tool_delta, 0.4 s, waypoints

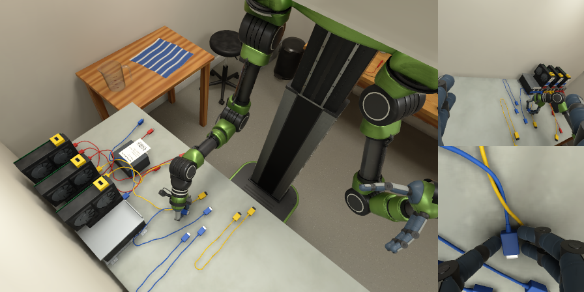R -70 1056 379, 7 100 -2, 26 1 97, 20, tips 0 -20 146, 12 16 145, -12 19 146. L 429 588 210, -91 29 -29, -38 -34 86, 126, tips 0 75 145, 12 -74 147, -12 -74 147. Base. Camera 1934, 6 83 55, 100 -7 0

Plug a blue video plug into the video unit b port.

R500500503500500500482t500505500i500499501m500496500 L501499500501500500500 B500499500
